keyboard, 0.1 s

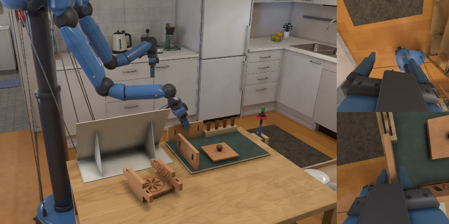R 95 712 1499, 41 90 17, 37 1 -93, 34. L -110 623 2150, 0 100 0, 7 0 -100, 94. Base. Camera 809, 0 39 92, 100 -1 0

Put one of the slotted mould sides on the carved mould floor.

R> x34
